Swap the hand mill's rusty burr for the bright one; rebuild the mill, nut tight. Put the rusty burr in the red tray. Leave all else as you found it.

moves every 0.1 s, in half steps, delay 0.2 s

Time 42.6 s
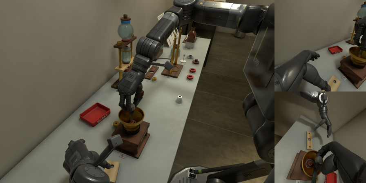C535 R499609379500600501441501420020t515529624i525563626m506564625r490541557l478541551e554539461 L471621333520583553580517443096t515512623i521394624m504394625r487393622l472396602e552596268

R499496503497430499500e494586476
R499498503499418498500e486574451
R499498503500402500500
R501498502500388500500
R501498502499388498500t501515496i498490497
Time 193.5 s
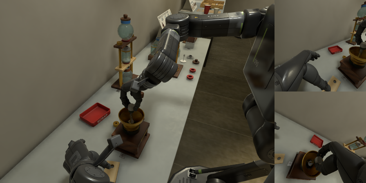C535 R498609379500600499429501570021t515528624i524563625m506564625r490543556l478542551e545552438 L471621333520583553580517443096t515512623i521394624m504394625r487393622l472396602e552597268

R504496503500568500500t500502499i500499499m500499499e495504446
R504496503500532500500t500499500i500501500m500501500
Rt500499500i500501500m500501500
R503498501500502500500t500499500i500502500m500502500
R503498501t500498500i500503500m500503500
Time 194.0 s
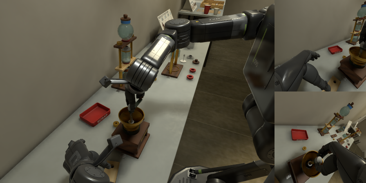C535 R498609379500600500485500599023t515526624i524564625m506565625r490543556l478542551e542552421 L471621334520583553580517443096t515512623i521394624m504394625r487393622l472396602e552597267

Rt500494500i500508500m500508500r500499502l500499501
Ri500508500m500508500r500499504l500499504
Rl500499503
Rr500499506l501499505
R503498501500490500500i500501500l500500503
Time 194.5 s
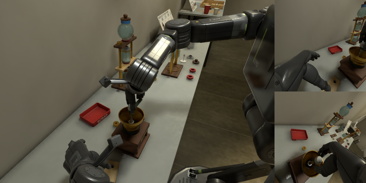C535 R499609379500600500485500599037t515521624i524573625m506573625r490542559l478541553e542553421 L471621333520583553580517443096t515512623i521394624m504394625r487393622l472396602e552597267

R503498501500450500500r500499505l500500503e501484531
R501498502500410500500r500500502
R502498504498390501500r500500502l501499502e508464581
R504498503498386501500l501499502
R504496503500384500500e523468592
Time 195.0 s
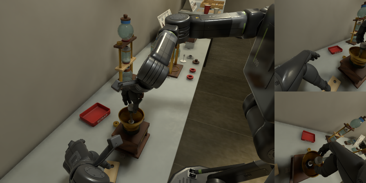C535 R498609379500600500444500583040t515520624i524574625m506574625r490540565l478540558e542550427 L471621333520583553580517443096t515512623i521394624m504394625r487393622l472396602e552597268

R503498501500386500500
R503498501498386501500e535474590
R503498501497388499500
R503496501497400499500e529472555
R501496502498412501500
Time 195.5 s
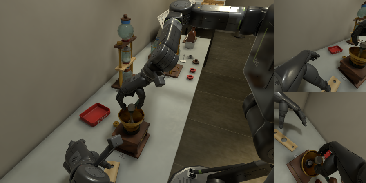C535 R499609379500600501400500493040t515520624i524574625m506574625r490540566l479539560e549542451 L471621334520583553580517443096t515512623i521394624m504394625r487393622l472396602e552597268

R501496502498420501500e511472517
R498496501498430501500
R496496502498438501500
R499498503500440500500
R501498502500436500500e500562500
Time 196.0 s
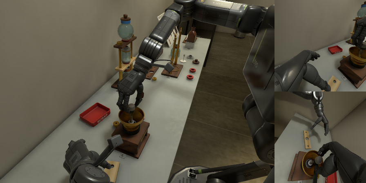C535 R499609379500600500431500428040t515520624i524574625m506574625r490540566l479539560e554535460 L471621334520583553580517443096t515512623i521394624m504394625r487393622l472396602e552597267

R503498501500430500500e502592495
R504498503498424501500e497598477
R503500501498414501500
R503500501500402500500
R502498499500392500500t500505500i500495500m500495500
